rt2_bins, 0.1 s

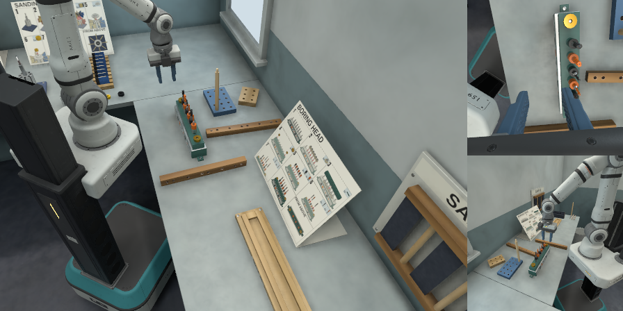R 338 -132 268, 0 -1 -100, 68 -73 1, 40. Base. Camera -569 -759 1019, 64 24 -73, 39 -92 4

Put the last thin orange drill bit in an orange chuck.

0 130 135 126 128 128 128 161 128 128 128
